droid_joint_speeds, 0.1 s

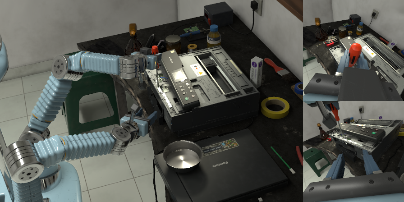R joints -87 5 -71 117 85 31 69, 511 3 164, 57 79 -24, 81 -59 0, 48. L joints -7 30 45 70 -105 106 82, 589 208 272, 54 75 -38, 81 -58 -1, 24. Torso joints 255. Camera 338 -1365 1298, 11 78 -62, 98 -19 -7

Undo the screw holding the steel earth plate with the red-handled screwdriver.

[-0.05, -0.06, 0.00, -0.01, -0.09, -0.06, 0.07, 0.48, -0.21, -0.27, -0.40, -0.01, 0.34, -0.37, -0.18, 1.00, -0.010]
